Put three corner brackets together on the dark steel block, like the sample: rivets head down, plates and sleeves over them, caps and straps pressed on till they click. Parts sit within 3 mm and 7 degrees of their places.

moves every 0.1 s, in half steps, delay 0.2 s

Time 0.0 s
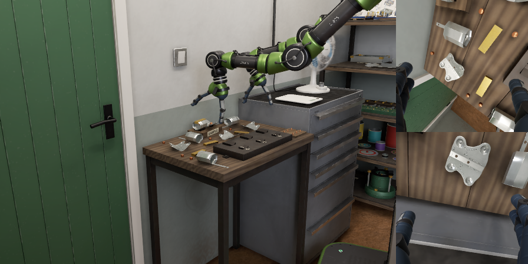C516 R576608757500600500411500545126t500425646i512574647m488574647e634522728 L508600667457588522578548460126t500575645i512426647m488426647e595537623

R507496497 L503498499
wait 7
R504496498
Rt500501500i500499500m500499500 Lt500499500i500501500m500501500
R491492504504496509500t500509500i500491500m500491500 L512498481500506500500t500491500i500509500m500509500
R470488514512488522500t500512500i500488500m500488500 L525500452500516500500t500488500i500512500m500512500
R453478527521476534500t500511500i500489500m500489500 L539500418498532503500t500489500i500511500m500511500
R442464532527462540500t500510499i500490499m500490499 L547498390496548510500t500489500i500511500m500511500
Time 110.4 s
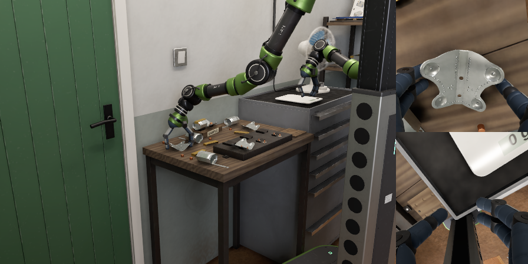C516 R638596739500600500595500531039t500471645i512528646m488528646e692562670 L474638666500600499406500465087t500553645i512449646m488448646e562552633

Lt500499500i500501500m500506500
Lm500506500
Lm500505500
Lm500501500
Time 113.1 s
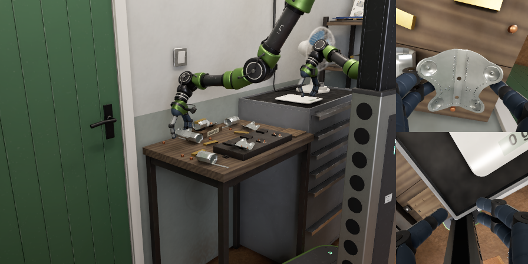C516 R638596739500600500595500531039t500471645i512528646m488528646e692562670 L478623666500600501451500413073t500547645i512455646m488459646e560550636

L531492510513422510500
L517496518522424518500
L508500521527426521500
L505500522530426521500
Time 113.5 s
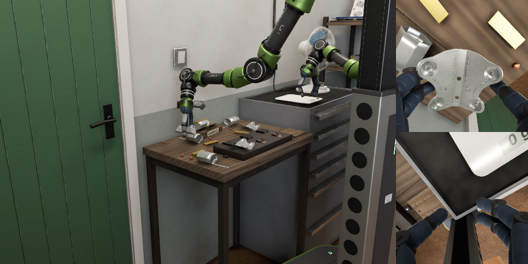C516 R638596739500600500595500531039t500471645i512528646m488528646e692562670 L484621668492600506496505400073t500547645i512455646m488459646e561551636

L507500519532424517500
L512500515532424513500
L520500510531422507500
L525502506529422502500
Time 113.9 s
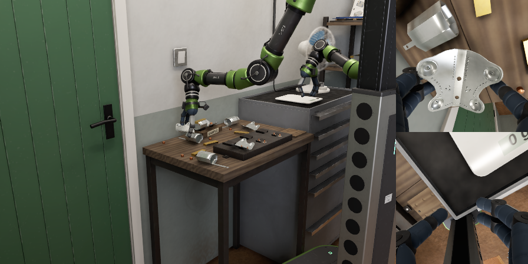C516 R638596739500600500595500531039t500471645i512528646m488528646e692562670 L484622672476596516538525411073t500547645i512455646m488459646e564553633

L530500505528422496500
L535500500526420492500
L537498502525420490500
L538496500523420489500
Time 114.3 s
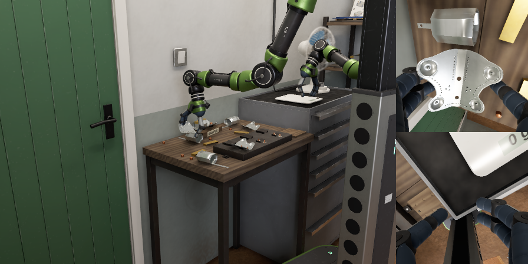C516 R638596739500600500595500531039t500471645i512528646m488528646e692562670 L489622673468593519573537443073t500547645i512455646m488459646e568556630

L538494500523422486500
L542494497522422483500
L544494497520422479500
L548494495517422476500
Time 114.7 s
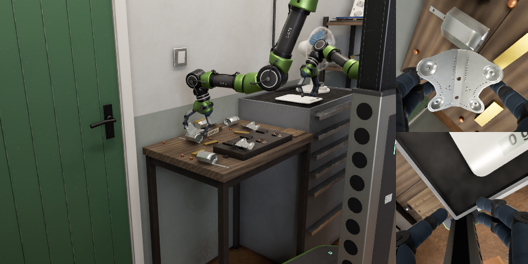C516 R638596739500600500595500531039t500471645i512528646m488528646e692562670 L495621673467593516593535488073t500547645i512455646m488459646e573558626

L555492492514422473500
L564492488511422471500
L578492480507424466500
L591492474502428463500
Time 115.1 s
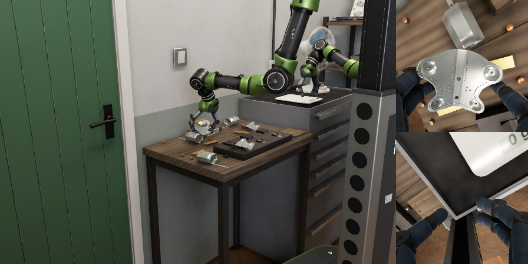C516 R638596739500600500595500531039t500471645i512528646m488528646e692562670 L504621672475596510591520535073t500547645i512455646m488459646e580560622

L612492471495434462500
L634492470490446463500
L650494482491464473500
L659496495
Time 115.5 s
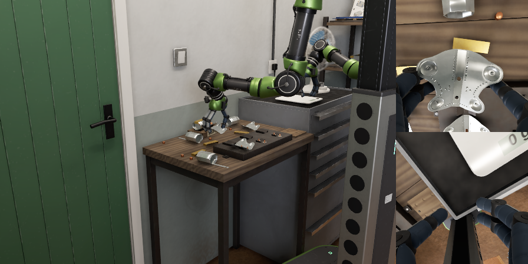C516 R638596739500600500595500531039t500471645i512528646m488528646e692562670 L522620667493600502573503568073t500547645i512455646m488459646e591562616

L659500502
L656504503499498497500
L641508500
L620514499
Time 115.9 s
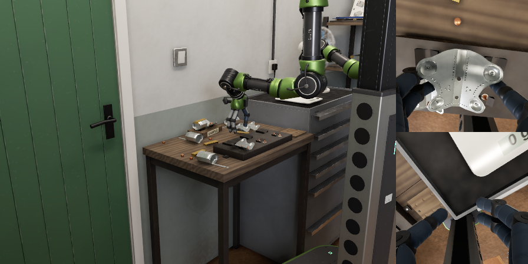C516 R638596739500600500595500531039t500471645i512528646m488528646e692562670 L550619667499600499567501574073t500547645i512455646m488459646e609561605

L581530498
L544544497
L518538497
hold
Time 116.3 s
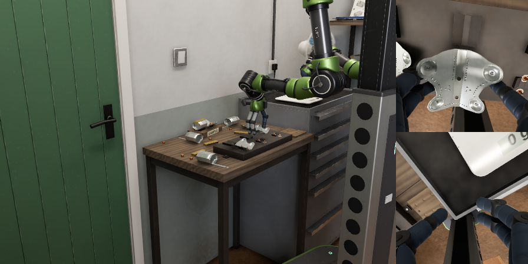C516 R638596739500600500595500531039t500471645i512528646m488528646e692562670 L566624667500600499567501574073t500547645i512455646m488459646e616559596

hold
hold
hold
hold
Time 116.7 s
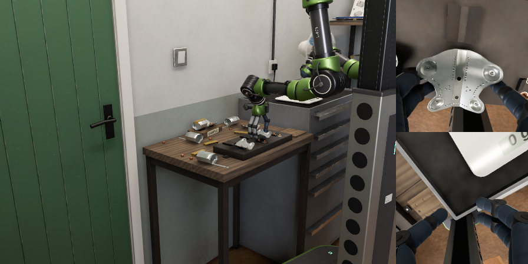C516 R638596739500600500595500531039t500471645i512528646m488528646e692562670 L566627667500600499567500574073t500547645i512455646m488459646e616559596

hold
L498500499
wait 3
L500502496502500501500
L499504494
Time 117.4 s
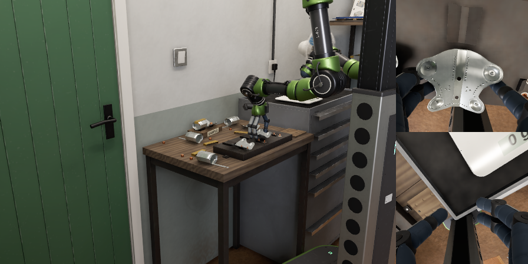C516 R638596739500600500595500531039t500471645i512528646m488528646e692562670 L566627667500600500567500574073t500547645i512455646m488459646e616559596

L499508494
L500512496
L499514497
L501514498
